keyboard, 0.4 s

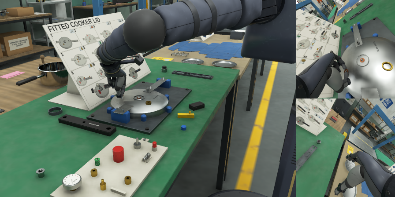R 376 203 1498, 0 100 0, -82 0 58, 96, tips 15 -12 123, 21 106 124, 4 106 125, -13 107 122, -28 104 102. L -109 405 965, 0 100 0, -9 0 -100, 4, tips 18 -33 107, 19 -58 108, 6 -45 63, -10 -43 56, -22 -42 51. Camera 457, 0 39 92, 100 1 0

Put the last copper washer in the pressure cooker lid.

L> a1 f2 s1 x4
